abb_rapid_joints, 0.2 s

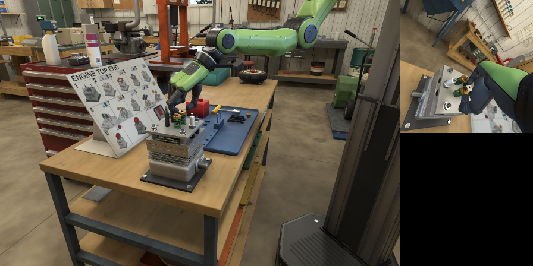R joints 32 -3 62 -50 -25, 687 -137 1003, 17 -21 -96, 93 35 9, 16, tips 17 25 106, 17 68 108, 6 44 67, -10 42 59. Torso joints 923. Base. Camera 917 481 1240, -38 -83 -42, -91 42 -1
MoveAbsJ [32.3,-2.6,61.6,-49.5,-24.6], vmax, fine, tool0;
g_MoveTo 16.0;
Set_thumb [17.0,25.1,106.5];
Set_index [17.0,68.4,108.0];
Set_middle [6.4,43.7,67.3];
Set_ring [-10.0,41.6,59.3];
Set_torso [923.5];
Set_base [0.0,0.0,0.0];

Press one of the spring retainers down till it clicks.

MoveAbsJ [32.3,-2.7,62.4,-50.3,-24.6], vmax, fine, tool0;
g_MoveTo 16.3;
Set_thumb [16.7,24.8,106.3];
Set_index [16.8,69.0,108.1];
Set_middle [6.4,43.4,72.4];
Set_ring [-10.0,40.2,63.4];
